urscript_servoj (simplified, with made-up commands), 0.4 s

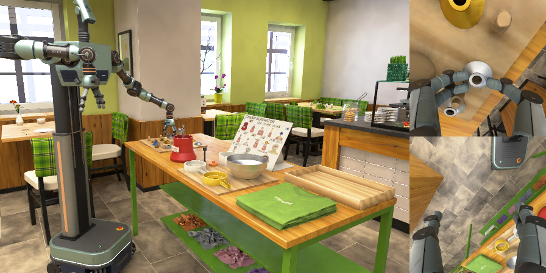R joints -3 93 119 91 -86 -61, 392 -430 388, 0 0 -100, 0 100 0, 126, tips 0 -75 146, 12 74 147, -12 74 147. L joints 1 48 46 56 -63 -53, 315 656 25, 0 0 -100, -95 30 0, 26, tips 0 22 130, 12 -21 130, -12 -21 131. Torso joints 881. Base. Camera 1304 -1660 562, -28 94 -21, 96 29 0
right: servoj([-0.0566, 1.6280, 2.0804, 1.5944, -1.4945, -1.0609])
right: rq_move(0)
right: set_thumb([0.000, -0.075, 0.146])
right: set_index([0.012, 0.074, 0.147])
right: set_middle([-0.012, 0.074, 0.147])
left: servoj([0.0234, 0.8399, 0.7996, 0.9849, -1.1073, -0.9291])
left: rq_move(203)
left: set_thumb([0.000, 0.022, 0.130])
left: set_index([0.012, -0.021, 0.130])
left: set_middle([-0.012, -0.021, 0.131])
set_torso([0.881])
set_base([0.000, 0.000, 0.0000])

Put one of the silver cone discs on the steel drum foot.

right: servoj([-0.0764, 1.6618, 2.0804, 1.6139, -1.4614, -1.0605])
left: servoj([0.0441, 0.8337, 0.7743, 0.9754, -1.1084, -0.9393])
left: rq_move(217)
left: set_thumb([0.000, 0.021, 0.130])
left: set_index([0.012, -0.018, 0.131])
left: set_middle([-0.012, -0.014, 0.131])
set_base([0.000, 0.000, 0.0002])
